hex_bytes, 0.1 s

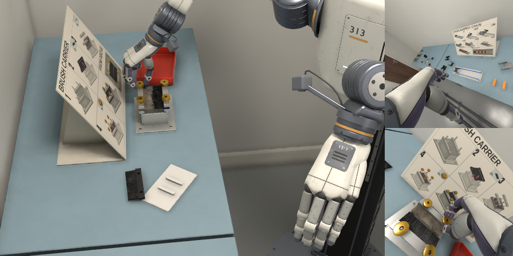R -168 1040 1376, 0 100 1, -96 0 -28, 18, tips 15 30 124, 24 62 125, 6 62 125, -9 40 59, -21 39 54. L 193 712 596, 0 100 0, 52 0 85, 96, tips 15 12 123, 21 -106 124, 4 -106 125, -13 -107 122, -28 -104 102. Camera 1998, -1 66 75, 100 1 0

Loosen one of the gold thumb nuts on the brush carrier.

8077FE7F98047FA56DF898008187F48067F87F47FC7F27FA8008008007FB80B7EE801800800800800800000800800800800800800800800800800800800800800800
